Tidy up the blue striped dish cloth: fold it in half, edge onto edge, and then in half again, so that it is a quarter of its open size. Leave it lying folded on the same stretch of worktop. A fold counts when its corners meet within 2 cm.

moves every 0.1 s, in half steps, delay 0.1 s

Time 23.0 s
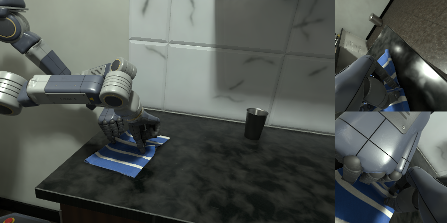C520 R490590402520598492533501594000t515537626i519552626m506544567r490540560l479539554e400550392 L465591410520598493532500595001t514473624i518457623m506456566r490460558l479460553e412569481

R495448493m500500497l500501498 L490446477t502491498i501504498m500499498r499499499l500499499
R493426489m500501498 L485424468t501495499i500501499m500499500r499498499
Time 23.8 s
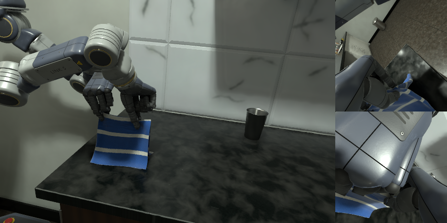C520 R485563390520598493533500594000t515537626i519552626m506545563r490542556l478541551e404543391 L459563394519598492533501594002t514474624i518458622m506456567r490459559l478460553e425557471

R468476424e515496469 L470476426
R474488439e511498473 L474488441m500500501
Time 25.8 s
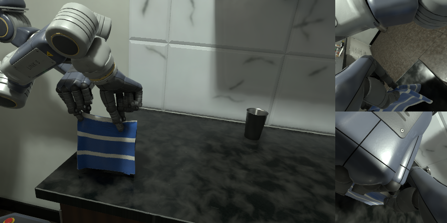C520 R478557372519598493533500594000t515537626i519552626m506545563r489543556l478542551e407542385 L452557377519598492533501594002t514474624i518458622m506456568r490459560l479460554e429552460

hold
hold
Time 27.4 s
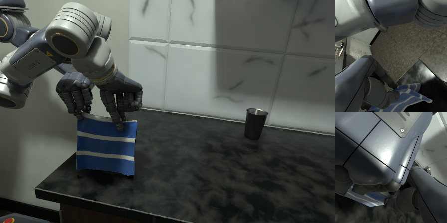C520 R478557372519598493533500594000t515537626i519552626m506545563r489543556l478542551e407542385 L452557377519598492533501594002t514474624i518458622m506456568r490459560l479460554e429552460

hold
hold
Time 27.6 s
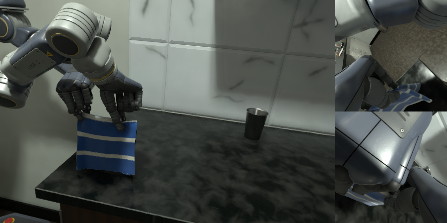C520 R478557372519598493533500594000t515537626i519552626m506545563r489543556l478542551e407542385 L452557377519598492533501594002t514474624i518458622m506456568r490459560l479460554e429552460

R502510516 L504512517500498500500
R510522537 L510524537
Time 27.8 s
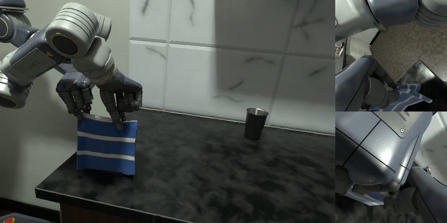C520 R478558374520598493533500594000t515537626i519552626m506545563r489543556l478542551e407543386 L453558378519598493533501595002t514474624i518458622m506456568r490459560l479460554e428553461

R518526562 L518526560
R524520579 L524522577e486520553
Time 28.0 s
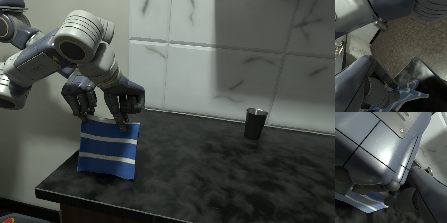C520 R481561380519598493533500594000t515537626i519552626m506545563r489543556l478542551e405544388 L455561384519598493532501595002t514474624i518458622m506456568r490459560l479460554e427556465

R527516585 L527518585
R527516585 L527516587
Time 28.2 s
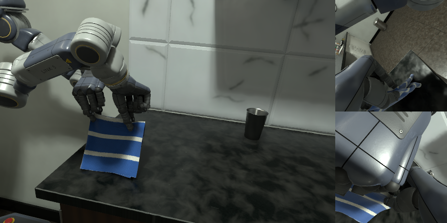C520 R483563387519598493533500594000t515537626i519552626m506545563r489543556l478542551e405544390 L457563391519598492532501595002t514474624i518458622m506456568r490459560l479460554e426557469

R526524581e494490521 L526526581
R522538575e494494519 L524538575
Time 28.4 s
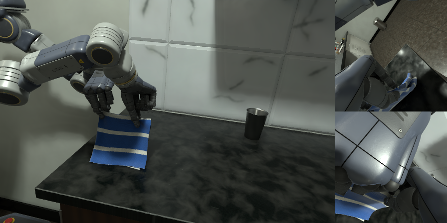C520 R486565396519598493533501594000t515537626i519552626m506545563r489543556l478542551e404543392 L460565401519598492532501595002t514474624i518458622m506456568r490459560l479460554e424559474

R521552569 L521552569
R518562562 L518562562
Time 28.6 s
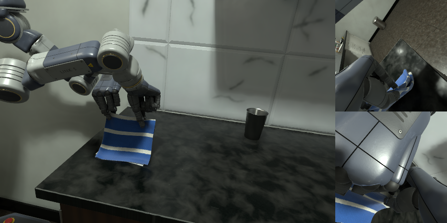C520 R490572406519598493533501594000t515537626i519552626m506545563r489543556l478542551e403543395 L464572411519598492532501595002t514474624i518458622m506456568r490459560l479460554e419563481

R516566558 L518566556
R516564554 L516566554
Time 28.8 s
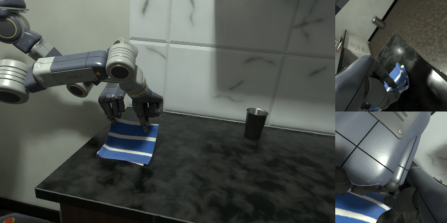C520 R492579413519598493533501594000t515537626i519552626m506545563r489543556l478542551e402544395 L466579417519598492532501595002t514474624i518458622m506456568r490459560l479460554e415566483

R514550544 L513552546
R511534533 L510536535
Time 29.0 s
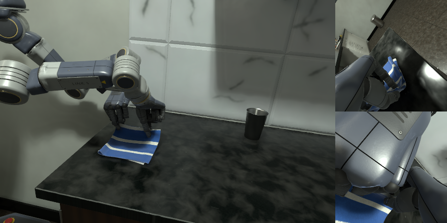C520 R493585418519598493533501594000t515537626i519552626m506545563r489543556l478542551e402544395 L467585422519598492532501595002t514474624i518458622m506456568r490459560l479460554e413568484

R504518517 L504518519
L500506504
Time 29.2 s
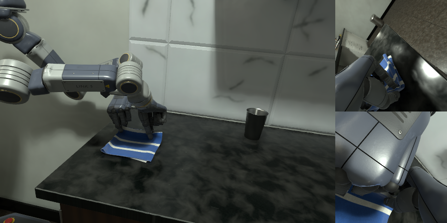C520 R495588421519598493533501594000t515537626i519552626m506545563r489543556l478542551e403543394 L468588425519598492532501595002t514474624i518458622m506456568r490459560l479460554e411569486

R496498498
hold
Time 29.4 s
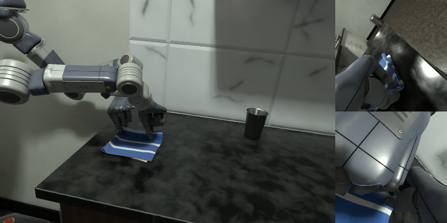C520 R495588421519598493533500594000t515537626i519552626m506545563r489543556l478542551e403543394 L469588425519598492532501595002t514474624i518458622m506456568r490459560l479460554e410569486

hold
hold
R498500500t501511496i500490496m500500501r500500501l500500501 L498498500500498498500t501496499i499497501r500500501l500500501
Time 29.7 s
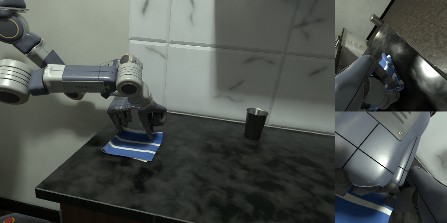C520 R495588421519598493533500594000t515537626i519552626m506545563r489543556l478542551e403543394 L469588425519598492532501595002t514474624i518458622m506456568r490459560l479460554e410569486

R500500502t500499499i498504500m500499505r500499504l501499503 L500498500t501501500i498484504m500501503r500500502l500500502
R502498504t500485499i497520500m500499509r501498509l501498507 L502498504t501507500i497472504m500501505r500501505l501502503
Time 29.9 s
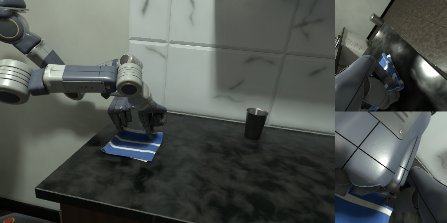C520 R495588421519598493533500594000t515537625i518553626m506544564r490542557l478541552e403543394 L469588425520598493532501595002t515473624i518455623m506456569r490459561l478460555e410570486

R501498506t500480499i497524499m500501508r500499506l501498505 L501498508t500510500i497470503m500500506r500501505l501502503
R501496512t500481499i498521499m500500506 L503496512i499477499r500501503l500501503
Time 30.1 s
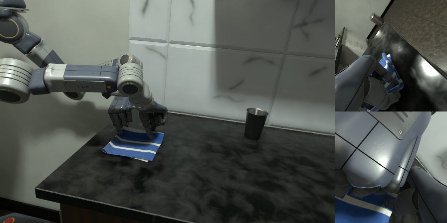C520 R495588422519598493533500594014t515526625i516568626m506544571r490541563l479539557e404542394 L469588426520598493532501595018t515479624i516435627m506457573r490460564l479462557e410569486

R502492516t500490499i499509499m500500502r500500502l500500502 L504492519r500500502
R506482521t500497500m500499502r500499503 L506484523i500495499
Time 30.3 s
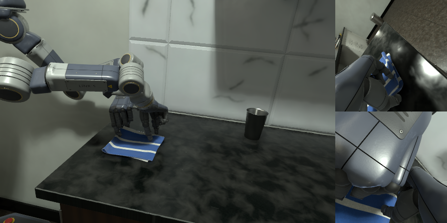C520 R496588424519598493533500594027t515518624i515576625m506544573r490541563l478539557e404542394 L470588428520598493532501595026t515482624i515426626m506456574r490460565l479462558e410569486

R506472523r500500502 L506472523
R504452521r500500501l501500501 L504452517e521474514
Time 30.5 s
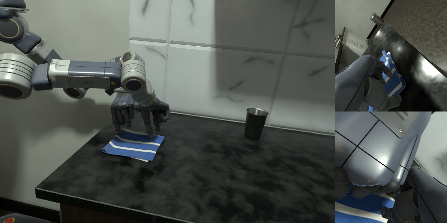C520 R497586426519598493533500594028t515517624i515577625m506544574r490540565l478539558e405539394 L471586430520598493532501595028t515483624i515423625m506456574r490460566l478461559e411569487

R501434512 L501436508
R491420487 L500428500
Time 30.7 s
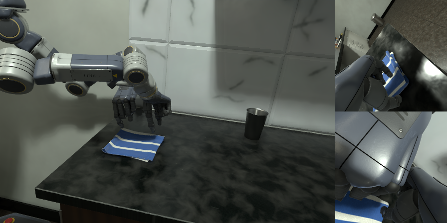C520 R498580428519598493533500594028t515517624i515577625m506543574r490541566l479539559e406536394 L471580432520598493531501595028t515483624i515423625m506456574r490460566l478461559e412566489

R482416460 L499428492
R475430435 L499442488
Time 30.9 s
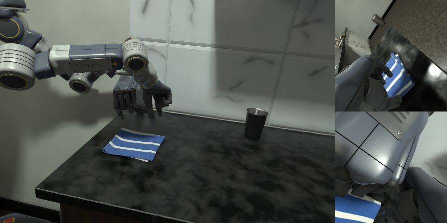C520 R496569425520598493534500594028t515517624i515577625m506543574r490541566l479539559e406534396 L472570432520598493532501595029t515483624i515423625m506456574r490460566l478461559e417561489

R468448420e496510504 L500458484
R465464410e496514498 L500470482
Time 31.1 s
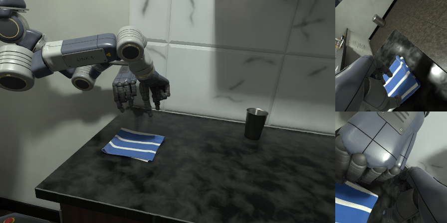C520 R494564419520598493534500594028t515517624i515577625m506543574r490541566l479539559e405534396 L472567431520598493532501595029t515483624i515423625m506456574r490460566l478461559e419560489

R464474406e501516488 L498478482
R464484404e504518480 L498486480
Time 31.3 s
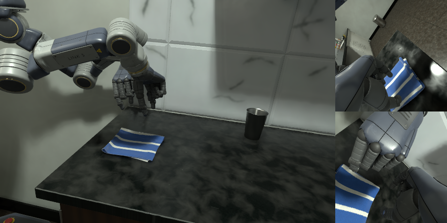C520 R490560407520598493533500594028t515517624i515577625m506543574r490541566l479539559e404538396 L472563428520598493532501595029t515483624i515423625m506456574r490460566l478461559e421557488

R467490408e504516478 L498492480
R472496427 L498496484
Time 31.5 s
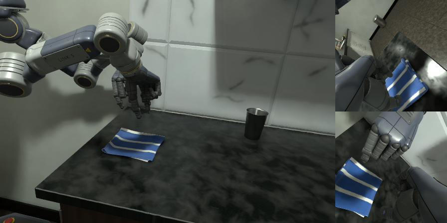C520 R486559397520598493533500594028t515517624i515577625m506543574r490541566l479539559e405540394 L472562426520598493532501595029t515483624i515423625m506456574r490460566l478461559e422556487

R479498448 L499498488
R487498470
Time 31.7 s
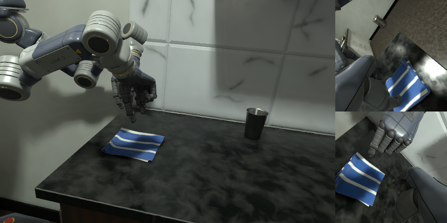C520 R484559391520598493533500594028t515517624i515577625m506543574r490541566l479539559e405541392 L472562425520598493532501595029t515483624i515423625m506456574r490460566l478461559e422556486

hold
hold
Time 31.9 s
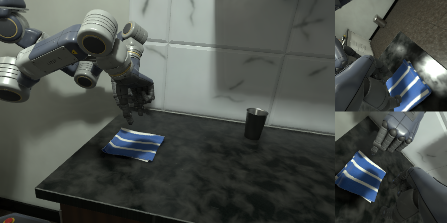C520 R484559390520598493533500594028t515517624i515577625m506543574r490541566l479539559e405541392 L472562425520598493532501595029t515483624i515423625m506456574r490460566l478461559e423556486

R498500500
hold
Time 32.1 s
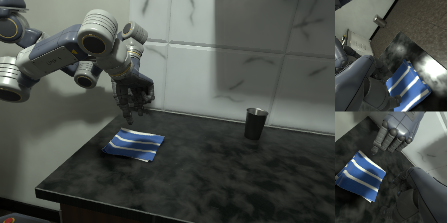C520 R484559390519598493533500594028t515517624i515577625m506543574r490541566l479539559e405541392 L472562425520598493532501595029t515483624i515423625m506456574r490460566l478461559e423556486

hold
hold
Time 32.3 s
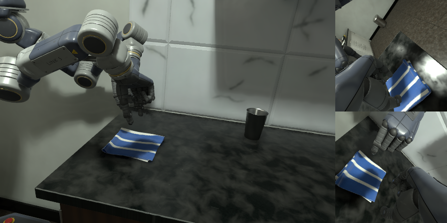C520 R484559390519598493533500594028t515517624i515577625m506543574r490541566l479539559e405541392 L472562425520598493532501595029t515483624i515423625m506456574r490460566l478461559e423556486

hold
hold
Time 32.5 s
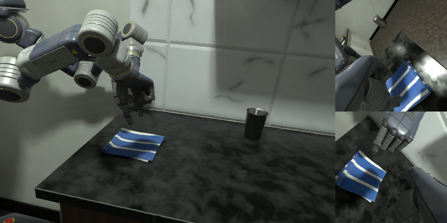C520 R484559390519598493533500594028t515517624i515577625m506543574r490541566l479539559e405541392 L472562425520598493532501595029t515483624i515423625m506456574r490460566l478461559e422556486

hold
hold
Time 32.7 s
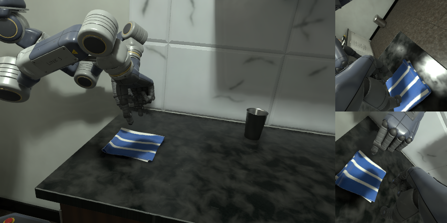C520 R484559390519598493533500594028t515517624i515577625m506543574r490541566l479539559e405541392 L472562425520598493532501595029t515483624i515423625m506456574r490460566l478461559e422556486

hold
hold
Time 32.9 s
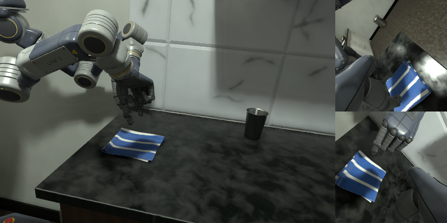C520 R484559390519598493533500594028t515517624i515577625m506543574r490541566l479539559e405541392 L472562425520598493532501595029t515483624i515423625m506456574r490460566l478461559e422556486

done
